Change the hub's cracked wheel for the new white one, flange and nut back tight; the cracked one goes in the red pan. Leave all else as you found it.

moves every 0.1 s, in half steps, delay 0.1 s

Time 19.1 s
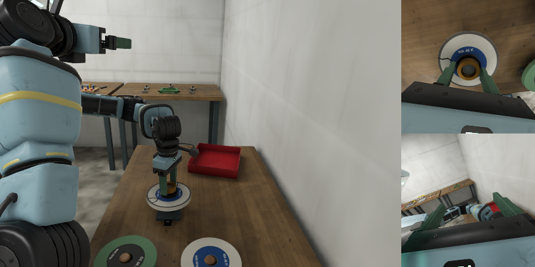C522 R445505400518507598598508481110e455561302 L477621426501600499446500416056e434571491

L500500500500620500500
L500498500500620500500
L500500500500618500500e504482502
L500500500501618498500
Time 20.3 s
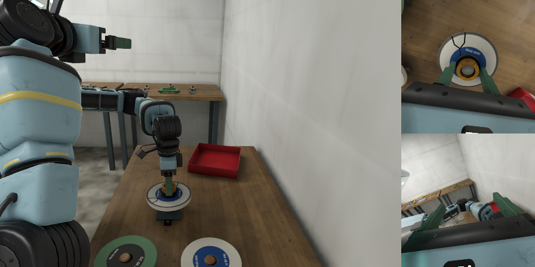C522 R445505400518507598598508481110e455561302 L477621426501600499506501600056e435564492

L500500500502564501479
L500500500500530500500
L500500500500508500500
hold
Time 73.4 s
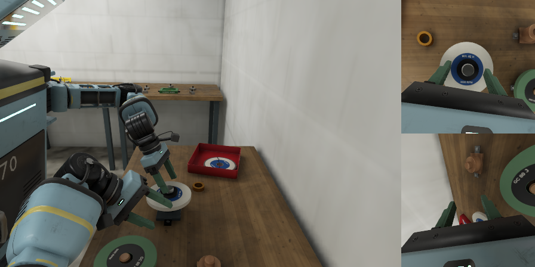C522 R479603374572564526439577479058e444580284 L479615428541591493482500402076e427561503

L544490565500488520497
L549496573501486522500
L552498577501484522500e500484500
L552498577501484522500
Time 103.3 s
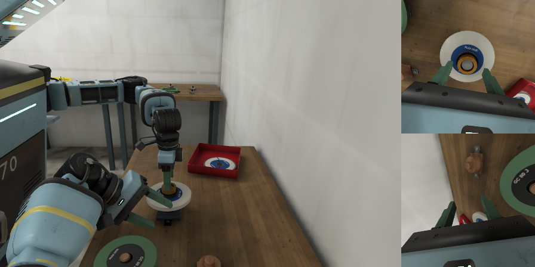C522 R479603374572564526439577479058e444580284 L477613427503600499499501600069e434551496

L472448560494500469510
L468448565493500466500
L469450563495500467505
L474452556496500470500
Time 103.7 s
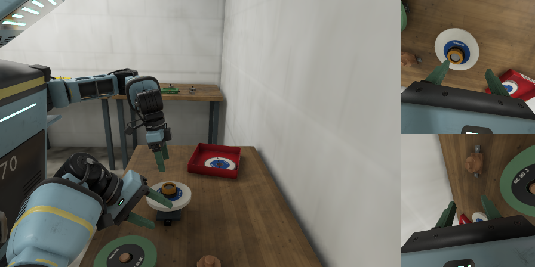C522 R479603375572564526439577479058e444580284 L470601440526596495499506600088e417547513

L478462545495500476500
L485476530496500485500
L493488517499500493500
L498494506
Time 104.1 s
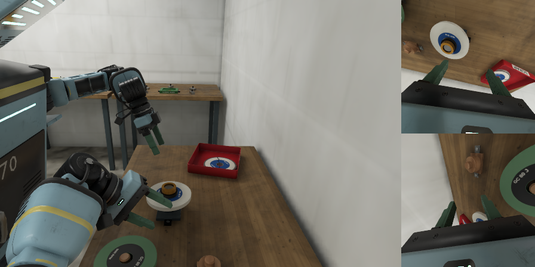C522 R479603375572564526439577479058e444580284 L466594449541591492500509600088e405547521

hold
hold
hold
hold
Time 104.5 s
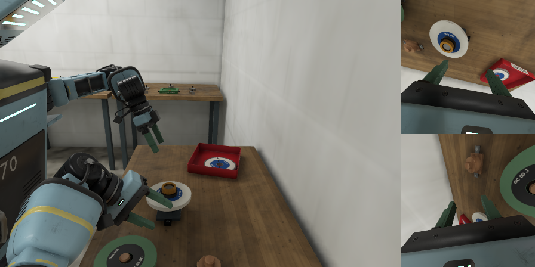C522 R479603374572564526439577479058e444580284 L466593449541591492501509600088e405547521

hold
hold
hold
hold
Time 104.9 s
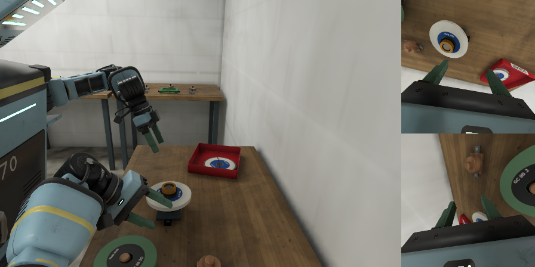C522 R479603374572564526439577479058e444580284 L466593449541591492501509600088e405547521

hold
hold
hold
hold
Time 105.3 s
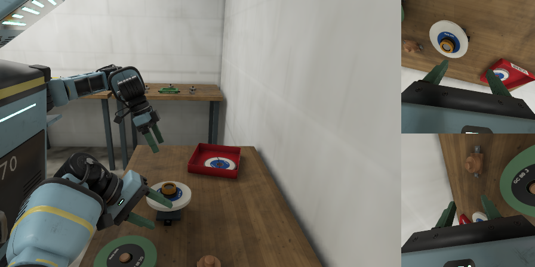C522 R479603374572564526439577479058e444580284 L466593449541591492500509600088e405547521

done
